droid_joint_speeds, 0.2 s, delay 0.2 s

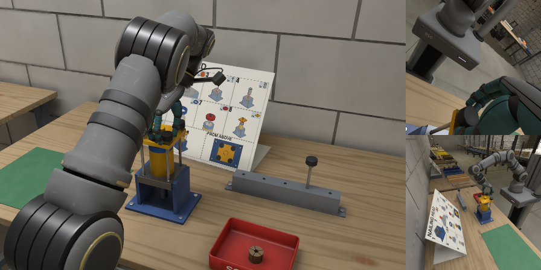R joints 7 43 22 66 7 104 -144, 459 82 219, 0 0 -100, -92 38 0, 31, tips 13 17 104, 20 61 105, 5 61 105. Torso joints 569. Base. Camera -177 -264 605, 82 33 -47, 38 -92 0

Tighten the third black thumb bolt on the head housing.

[0.05, -0.05, -0.02, 0.07, 0.11, -0.09, 0.15, 0.75, 0.000, 0.008, 0.000, 0.000, -0.013, 0.000, 0.000, -0.012, 0.000, 0.000, 0.000, 0.000, 0.00]
